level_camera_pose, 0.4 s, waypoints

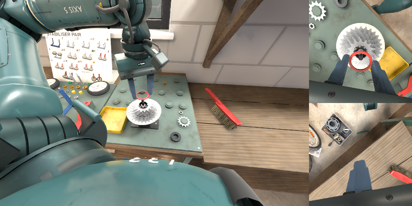R 406 196 49, 0 100 0, -84 0 55, 0. L -41 213 261, 0 100 0, -92 0 -40, 43. Base. Head 33 45. Camera 391, 0 71 71, 100 0 0
R601549262500600500416500555000 L490553315500600500408500460043 B500500500 E500500

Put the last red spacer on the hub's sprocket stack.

L490555315499600500408500460032 E499500
